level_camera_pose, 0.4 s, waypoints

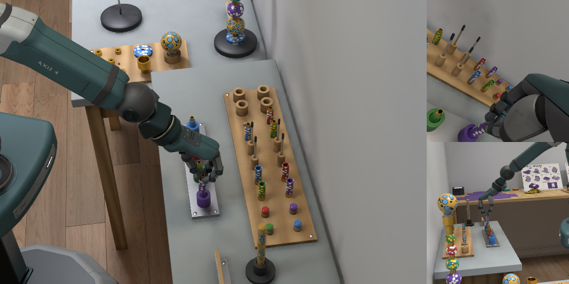R -51 1113 955, 1 100 0, 99 -1 -14, 0, tips 16 40 124, 23 52 125, 5 57 126. Base. Camera 1210, -2 73 68, 100 2 0
R487778489501600500599499486000t500500500i500500500m500500500 B500500500

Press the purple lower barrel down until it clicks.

R486783489500600500599500486000t501513495i499495498m500492496
